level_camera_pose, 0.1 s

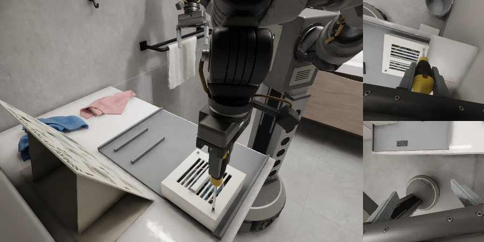R 48 254 919, 4 90 -43, -92 20 35, 110. L 74 300 273, 0 100 0, -59 0 -81, 31. Base. Camera 527, 0 59 81, 100 0 0
R512563480504590457408520535110 L518575318500600500441500419031 B500500500

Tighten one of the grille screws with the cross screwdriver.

L518576318500600500407500463022
